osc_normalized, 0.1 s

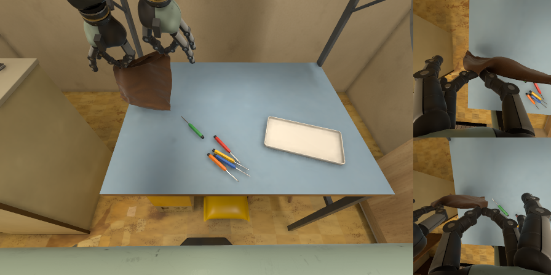R 622 112 296, 34 12 -93, 0 -99 -13, 0, tips 0 -9 146, 23 78 145, 0 5 146, -23 78 145. L 629 245 248, 27 5 -96, -2 -100 -6, 0, tips 0 3 144, 23 -77 145, 0 -13 145, -23 -77 145. Base. Camera 128 1 577, 57 -1 -82, -1 -100 0

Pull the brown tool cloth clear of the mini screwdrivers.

[0.000, 0.000, 0.000, 0.000, 0.000, 0.000, 1.00, 0.000, 0.000, 0.000, 0.000, 0.000, 0.000, 0.000, 0.000, 0.000, 0.000, 0.000, 0.000, 0.000, 0.000, 0.000, 0.000, 0.000, 0.000, 1.00, 0.000, 0.000, 0.000, 0.000, 0.000, 0.000, 0.000, 0.000, 0.000, 0.000, 0.000, 0.000, 0.000, 0.000, 0.000]
